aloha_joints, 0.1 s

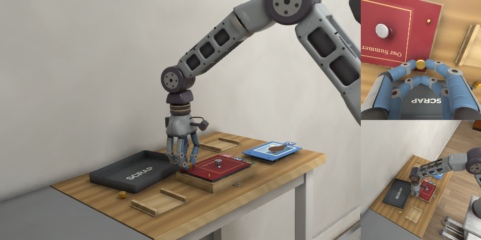R joints -16 31 95 0 54 -86, 850 162 56, 0 0 -100, -21 98 0, 14, tips 19 -15 145, 18 15 146, -18 5 142, -18 -5 142. Torso joints 374. Base. Camera -68 998 492, 72 -65 -24, -68 -73 -6
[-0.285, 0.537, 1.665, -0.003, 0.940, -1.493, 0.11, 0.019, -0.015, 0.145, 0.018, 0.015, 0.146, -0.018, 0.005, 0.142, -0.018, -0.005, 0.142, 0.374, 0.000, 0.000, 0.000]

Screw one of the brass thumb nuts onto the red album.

[-0.271, 0.531, 1.680, -0.001, 0.933, -0.958, 0.00, 0.019, 0.007, 0.135, 0.018, -0.016, 0.129, -0.018, -0.016, 0.130, -0.018, 0.015, 0.130, 0.374, 0.000, 0.000, 0.000]
